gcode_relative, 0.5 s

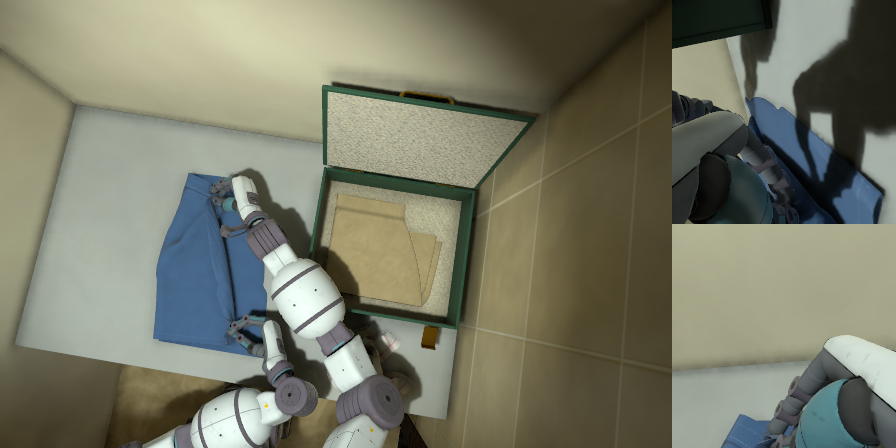R 752 -22 64, 14 73 -67, 98 -19 0, 0, tips 20 46 154, 30 68 155, 5 65 155. L 384 -76 57, 16 90 -40, -96 23 15, 0, tips 23 -54 152, 30 -76 155, 6 -57 153. Base. Camera 467 -339 1330, 15 0 -99, -2 -100 0

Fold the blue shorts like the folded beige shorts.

T1 G91 G1 X-0.6 Y-3.4 Z0.6
T2 G91 G1 X-1.6 Y-4.0 Z-1.4 A0.5 B-0.5 C0.0 S0.5
